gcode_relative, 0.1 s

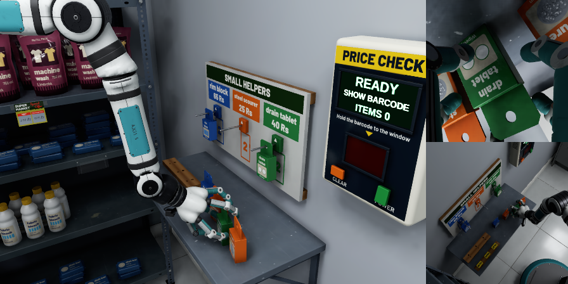R 615 -315 70, 71 -29 -64, 60 -24 76, 86, tips 0 -51 147, 49 -16 147, 30 41 147, -30 41 146, -49 -16 147. Base. Camera 119 -956 663, 54 74 -40, 80 -60 -3

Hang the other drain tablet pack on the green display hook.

G91 G1 X0.4 Y-0.3 Z0.2 A0.0 B0.0 C0.0 S78.2
M100 (thumb) 0.0 2.8 -1.5
M100 (index) -3.7 1.2 -1.0
M100 (middle) -2.5 -3.3 -1.0
M100 (ring) 2.0 -2.8 -1.0
M100 (little) 3.7 1.1 -1.0
